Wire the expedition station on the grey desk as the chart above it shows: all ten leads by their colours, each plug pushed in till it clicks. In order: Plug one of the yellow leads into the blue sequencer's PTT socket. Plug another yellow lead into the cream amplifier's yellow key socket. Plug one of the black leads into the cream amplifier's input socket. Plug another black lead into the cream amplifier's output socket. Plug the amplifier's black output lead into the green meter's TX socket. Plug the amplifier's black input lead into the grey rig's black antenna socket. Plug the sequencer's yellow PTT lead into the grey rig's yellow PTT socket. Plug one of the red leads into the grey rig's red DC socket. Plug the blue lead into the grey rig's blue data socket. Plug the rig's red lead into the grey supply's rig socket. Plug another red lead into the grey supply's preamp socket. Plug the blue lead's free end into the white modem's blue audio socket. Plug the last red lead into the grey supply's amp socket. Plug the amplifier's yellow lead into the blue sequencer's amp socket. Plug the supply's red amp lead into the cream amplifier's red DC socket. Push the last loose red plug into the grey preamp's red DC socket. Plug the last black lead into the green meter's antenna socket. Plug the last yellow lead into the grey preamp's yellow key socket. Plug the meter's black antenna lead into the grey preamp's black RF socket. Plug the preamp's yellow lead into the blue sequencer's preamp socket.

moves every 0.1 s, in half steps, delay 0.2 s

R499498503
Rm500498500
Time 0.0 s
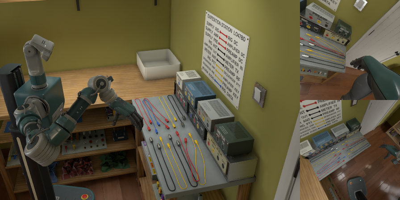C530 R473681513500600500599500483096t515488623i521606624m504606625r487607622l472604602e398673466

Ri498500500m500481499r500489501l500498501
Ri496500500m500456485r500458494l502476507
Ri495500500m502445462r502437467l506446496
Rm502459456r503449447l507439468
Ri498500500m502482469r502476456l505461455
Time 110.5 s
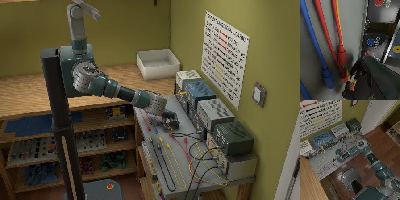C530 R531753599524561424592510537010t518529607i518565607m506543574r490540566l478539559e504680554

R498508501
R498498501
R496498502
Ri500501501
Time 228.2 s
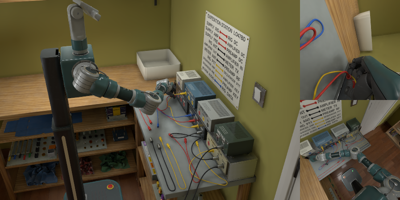C530 R540745683561577517478496597001t517535606i523558609m506545562r490543555l478542551e497690574

R511500504500514491500
R510500502t503515492i500485490
R511500500t503518490i504483489
R511500500t502520488i504481487
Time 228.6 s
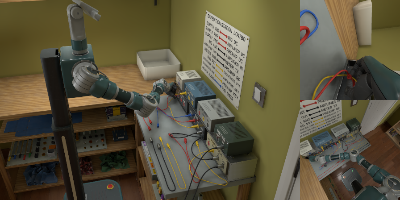C530 R542745684567573511488496599002t517535607i518559609m506545563r490543556l478542551e492696577

Rt503522486i505479486
Rt502524484i505478484
hold
hold
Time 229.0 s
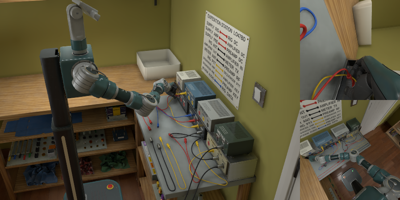C530 R542745685567573511488496599002t519535607i518559609m506545563r490543556l478542551e492696578

R503500497
R498500495
R490500493500502500500e501500493
R486500493
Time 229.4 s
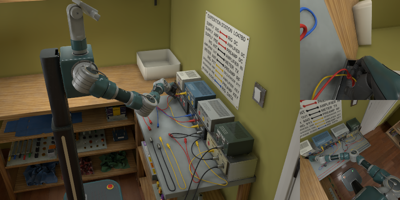C530 R542745684567573511489496599002t518535607i518559609m506545563r490543556l478542551e492696578

hold
Rt504522486i505479485
Rt503518489i503482488m500500499r499500499l500500499
Rt503513493i503486492
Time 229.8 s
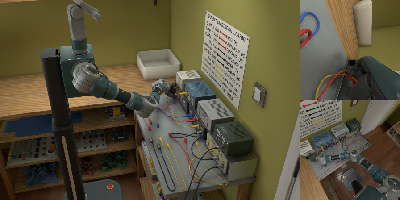C530 R541745683567573510490496599002t517535607i518559609m506545563r490543556l478542551e492696576

Rt502512494i502488493
Rl501500500
hold
R500500500500494504500
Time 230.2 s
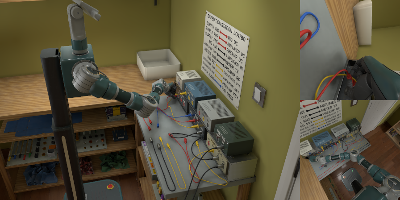C530 R541745683567573510489496599002t517535607i518559609m506545562r489543555l477542550e492696576

R504500498498490510500
R507498497497490508500t502513493i503487492m500500501r500500501
R508498499500494504500t502512494i503488493
R509498500501498502500
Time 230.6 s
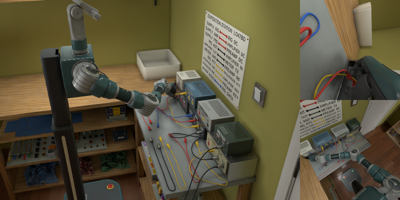C530 R541745683564576513485496599002t517535607i518559609m506545562r489543555l478542550e494694576

R510500502t502514492i500486491l500500501
Rt502516491i500484490
R508500499t502519489i501482488
Rt502521487i505481487
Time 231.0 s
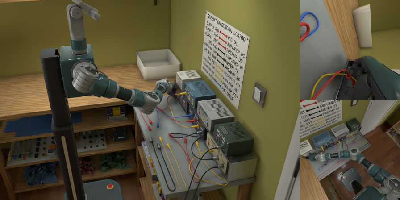C530 R542745684562577514483496598002t518534607i519558609m506545563r490543556l478542551e495691577

Rt502523485i505479485
Rt502524484i505478484
R503502497
R496500495
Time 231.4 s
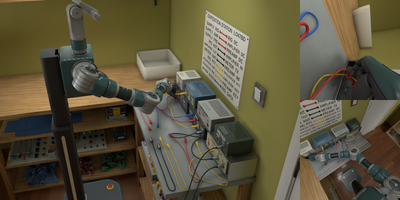C530 R542745684562577514483496598002t519534607i518558608m506545563r490543556l477542551e495691577

R490500493
R485500496t502523485i505479485
Rt501519489i504483489m500500499r500500499l501500499
Rt501514492i503487492r500501498
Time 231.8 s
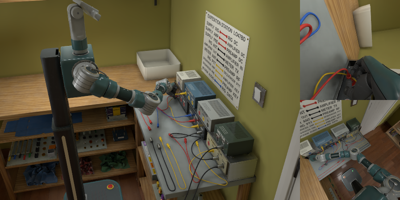C530 R541745683562577514483496598002t519535607i518558609m506545563r490543556l477542551e495692576

R496498500t500512493i502488493r500501499
hold
hold
R502500504500502496500
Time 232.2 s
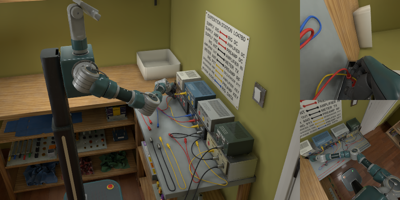C530 R540745683562577514483496598002t518535607i518558609m506545562r490544555l478542550e495693575

R506502508500504491500
R509500509501504493500
R511498506502502495500
R510498502
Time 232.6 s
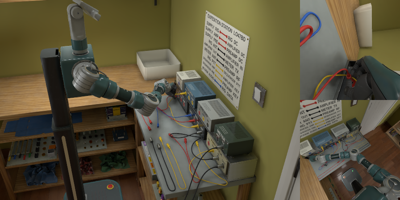C530 R541746684565575513485496599002t518535607i518558609m506545562r490544555l478542550e494694576

R512500501t501515492i503486492m500500501r500499501l500500501
R512500501t501517491i503485491
Rt501519489i504483489
Rt501521487i504481487
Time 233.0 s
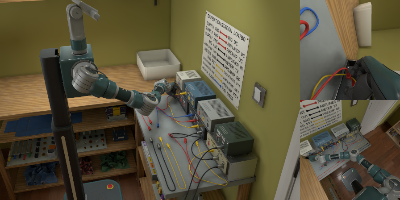C530 R542745684566574513485496599002t519534607i518558608m506545562r490543556l478542550e493694577

Rt502523485i504480485
Rt502524485i505479485
R503500501
R496500502t502524484
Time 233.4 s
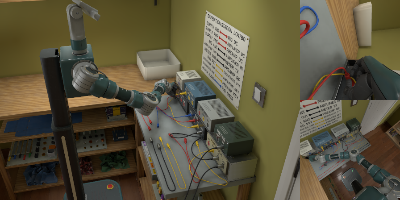C530 R543745685566574513485496599002t519534607i518558608m506545563r490543556l478542551e493694578

R493498503498500501500
R490496502
Rt502520488i504482488m500500499r500501499
Rt501516491i503486491r500501498l500500499
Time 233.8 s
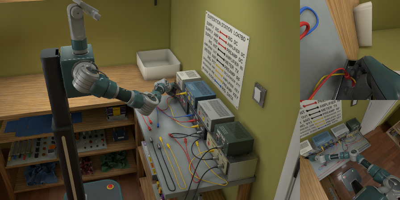C530 R542745685566574513485496599002t518535607i518558609m506545563r490543556l478542551e493694578

R497498499t500513493i502489493
Rr500500499
Rr500500501
R497496499
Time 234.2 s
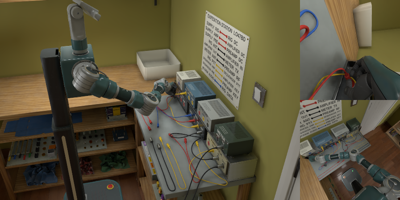C530 R542745685566574513485496599002t518535608i518558609m506545562r490544555l477542550e493694578

R497494497
R500496496
R504498500
R508498503
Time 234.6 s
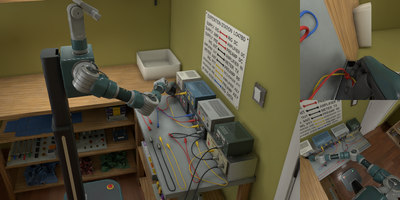C530 R541744684566574513485496599002t518535608i518558609m506545562r490544556l477542550e494694577

R508498503
R505500502t501508496i501493497m500500501r500499500l501500501
R504500500t502509495i502491496
Rt502512493i502489494
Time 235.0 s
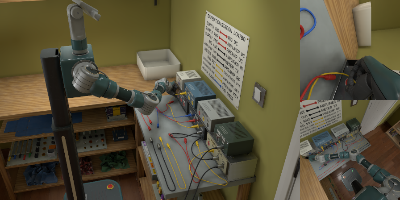C530 R543744685566574513485496599000t518541604i519552605m506545562r490544556l478542550e494693578

Rt502515490i503486491l500500501
Rt503518488i504484489
R498500501500500500500t503519487i504483488
hold
Rt503520486i504482487
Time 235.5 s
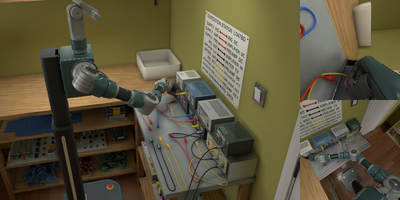C530 R543744685567573513485496599000t518542605i519551606m506545563r490543556l478542550e494693578

hold
hold
R490498498
R480498496t503514490i503488491m500500502r500499502l500499501
R471498493t501500497i500501498m500498504r500497503l501499503
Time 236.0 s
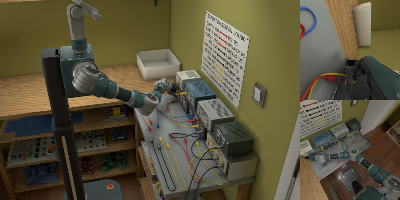C530 R543744685567573513485496599000t518542606i519551607m506545563r490543556l478542550e494693577

R464496492t500489500i498512500m500499507r500498508l501498507
R461492491t500487501i498514501r500499505l501498508
R464486492m500500503r500500503
R476490495m500500502r500500502
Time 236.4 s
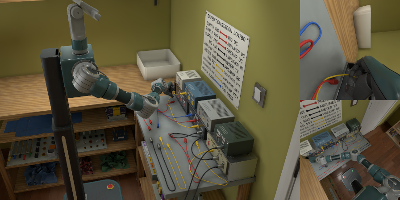C530 R537743683567573513485496599000t518537605i519558606m506544568r490540562l479540555e493696575

Rm500500505r500500502l500500501
Rr500500502
Rm500500502r500500502
Rm500500501
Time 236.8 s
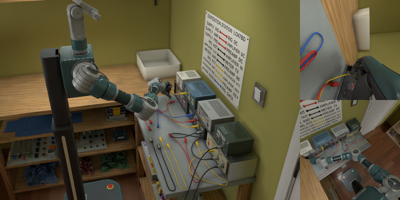C530 R533742682567573513485496599011t518529606i517566608m506544573r490540564l479539559e492698572

R498502496498494501500
R500504489496486502500
R505510482495474504500
R506516480494464507500
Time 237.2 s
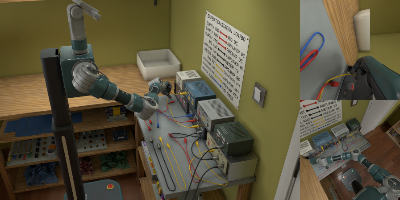C530 R533742682566574515482497598011t518529607i517566608m506543574r490540566l479539560e493697572

R510518478494466507500
R512518482494470507500e528448498
R508516488496474506500e513474505
R505510496497482503500e503490507
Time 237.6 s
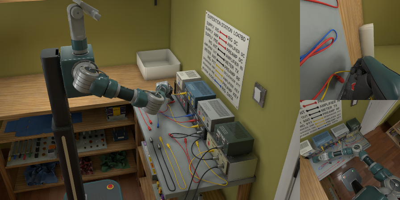C530 R534746678558577526459500591011t518529607i517566608m506543574r490540566l479539560e500686568

R500506500498490501500e499498507
hold
hold
R497500499
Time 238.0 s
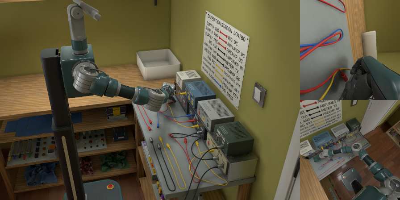C530 R536748677553579531449500586011t518529607i517566608m506543574r490540566l479539560e502682569

hold
R498500501
R504504509505496496500t500503499i501497499m500500499r500500499l500500499
R509510516507492490500t500501500i500498500m500501500r499500500l501500500
R511512515507492490500t500504499i500497499m500500499r500500499l500500499
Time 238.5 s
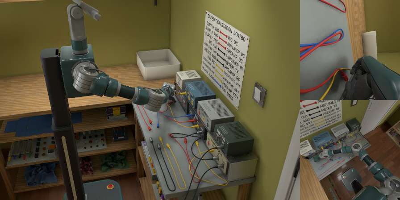C530 R536749677553579531449500586011t518529607i517566608m506543574r490540566l479539560e502683569

R508512512505494491500t501507498i501494498m500500497r500500497l500500498
R501512506t500500499i500499500m500500501r501500500l500500501
R498510501t500497501i500502501r500500501l500500501
R498506501m500500502
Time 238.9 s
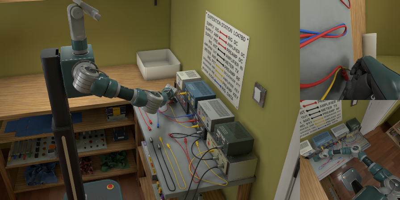C530 R539751680556574538444500583005t518533605i518562606m506544573r490540565l479539558e499688571

hold
hold
hold
hold
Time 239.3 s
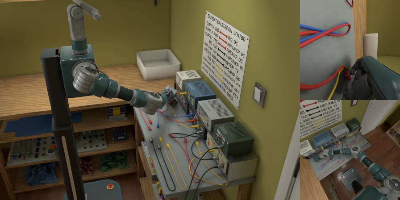C530 R539753680556574538444500583009t518530606i518564607m506544574r490540566l478539560e498689572

R497498499
R496498500
R496498500
hold
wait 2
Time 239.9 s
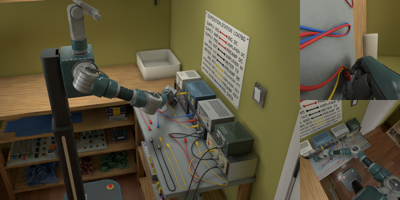C530 R539753680556573538444500583009t518530606i518564607m506544574r490540566l478539560e498689572

R497502499
R497504499
R496508502
R496508502
R496508502
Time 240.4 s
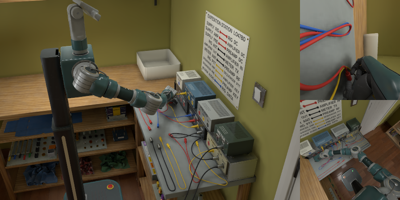C530 R539753680556574538444500583009t518530606i518564607m506544574r490540566l478539560e498689572

R497508499
R497498499
Ri499500501
hold
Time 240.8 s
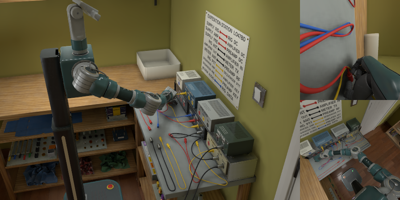C530 R539754680556573538444500583009t517530606i518564607m506544574r490540566l478539560e497690572

hold
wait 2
R493500499
R489500496
R487498495
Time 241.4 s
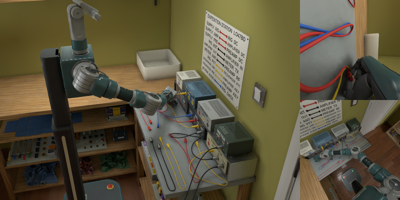C530 R539754680556574538444500583009t518530606i518564608m506543574r490540566l478539560e497690572

R489498496
hold
R496500500
Ri500499499
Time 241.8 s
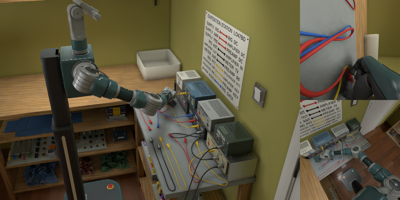C530 R537754679556574538444500583009t518530606i518564608m506543574r490540566l478539560e498690570

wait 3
Rt500503500i500497500
R498502501t500505500i501495500
hold
Ri500495500
Rt500498500i500499500
